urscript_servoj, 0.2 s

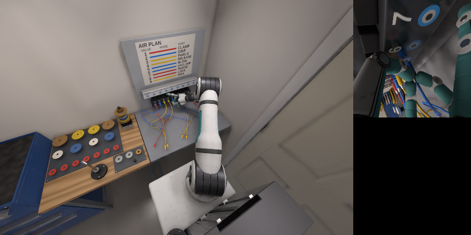R joints 32 57 83 85 52 102, 754 -196 86, 71 48 -52, -71 50 -50, 7, tips 0 -8 129, 96 -32 142, 10 9 132, -10 10 132, -89 -29 145. Torso joints 738. Base. Camera 11 150 820, 57 -29 -77, -45 -89 0
servoj([0.5515, 0.9948, 1.4552, 1.4914, 0.9009, 1.7860])
rq_move(244)
set_thumb([0.000, -0.008, 0.129])
set_index([0.096, -0.032, 0.142])
set_middle([0.010, 0.009, 0.132])
set_ring([-0.010, 0.010, 0.132])
set_little([-0.089, -0.029, 0.145])
set_torso([0.738])
set_base([0.000, 0.000, 0.0000])

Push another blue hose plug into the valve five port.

servoj([0.5485, 0.9993, 1.4444, 1.4916, 0.8993, 1.7913])
rq_move(255)
set_thumb([0.000, -0.005, 0.127])
set_index([0.096, -0.031, 0.142])
set_middle([0.002, 0.003, 0.126])
set_ring([-0.003, 0.004, 0.126])
set_base([0.000, 0.000, -0.0002])
